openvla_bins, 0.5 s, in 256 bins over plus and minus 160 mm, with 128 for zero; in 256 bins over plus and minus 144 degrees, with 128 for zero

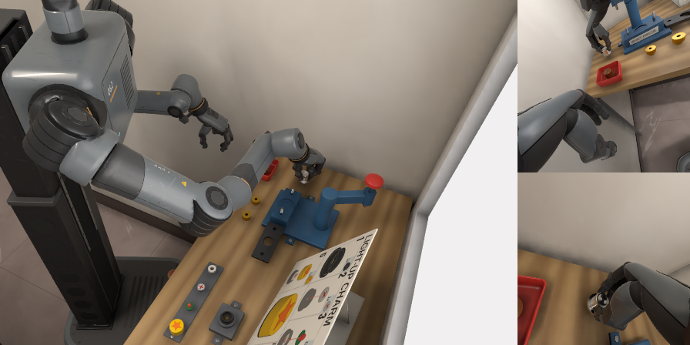R 143 6 1261, -6 70 71, 81 -38 44, 19, tips 16 30 123, 25 68 125, 6 63 123, -13 40 60. L -146 -89 1325, -17 70 69, -98 -7 -17, 40, tips 17 -18 123, 26 -75 124, 6 -75 125, -13 -40 67. Base. Camera 932, 6 -70 -71

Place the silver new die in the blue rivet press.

114 116 70 127 137 137 10 129 132 127 128 126 127 128 126 127 128 129 126 128 128 128 128 128 128 108 128 128 128 128 128 128 128 128 128 128 128 128 128 128 128
